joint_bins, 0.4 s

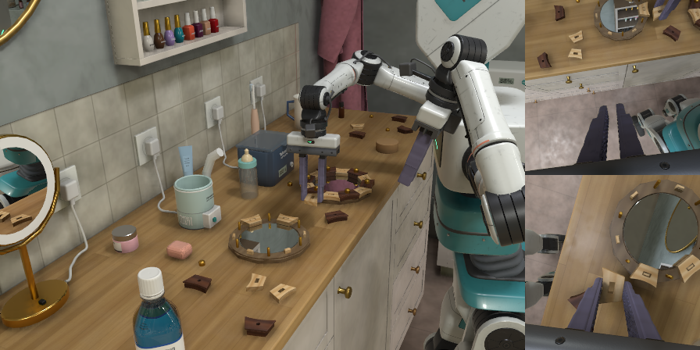R joints 111 10 -100 85 -68 80 -11, 453 35 90, 2 11 -99, 99 -12 1, 32. L joints 155 80 -85 131 -43 116 -131, 227 299 270, 31 -9 -94, -28 -96 0, 14. Torso joints 395. Base. Camera 276 1338 715, 21 -90 -39, -98 -21 -5

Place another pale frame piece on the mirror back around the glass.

111 87 136 75 127 135 66 49 128 128 128 128 128 128 128 28 128 128 128 128
